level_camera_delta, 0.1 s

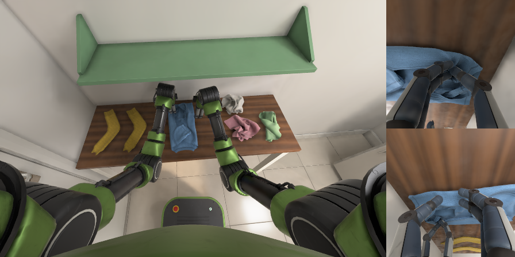R 24 669 519, -18 98 4, 5 5 -100, 29, tips 0 -23 145, 12 22 147, -12 22 147. L -124 701 562, 4 100 0, -12 0 99, 0, tips 0 7 146, 12 -4 147, -12 -4 147. Base. Camera 1531, 0 85 52, 100 0 0

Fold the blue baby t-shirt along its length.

R500500500500500500501t500500500i500500500m500501500 L506494502t500475485i500520489m500519490
